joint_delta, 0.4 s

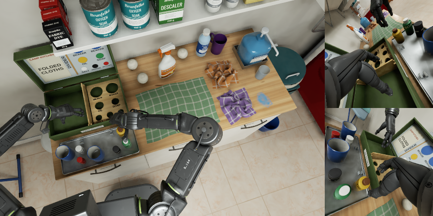R joints 119 44 -125 123 81 -34 31, 458 -77 1058, 0 0 -100, 61 79 0, 61, tips 13 2 105, 20 77 105, 5 76 105, -8 34 56, -18 33 50. L joints 94 50 -100 95 116 -49 -39, 539 146 1043, 1 -4 -100, -30 95 -4, 81, tips 13 11 103, 20 -86 105, 5 -90 105, -8 -33 56, -18 -33 50. Torso joints 783. Base. Camera 117 -214 2077, 36 -7 -93, -17 -98 1

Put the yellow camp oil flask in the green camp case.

R470480502494446508546501t500499500i500500500m500500500r500501500l500500500 L571686437764285545830500t500500500i500496499m500499500r500500500l500500500 B500500500
